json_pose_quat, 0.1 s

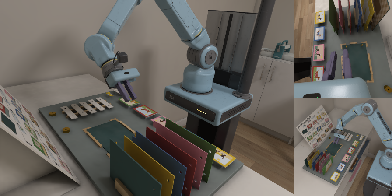R 567 102 154, -5 76 -65, 100 9 2, 16. Base. Camera 902 558 410, -61 -67 -41, -76 65 6
{"arm": {"position": [0.567, 0.102, 0.154], "rotation": [0.303, -0.611, -0.672, -0.290], "gripper": 0.016}, "base": [0.000, 0.000, 0.000]}

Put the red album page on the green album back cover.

{"arm": {"position": [0.592, 0.142, 0.127], "rotation": [0.353, -0.609, -0.618, -0.350]}}
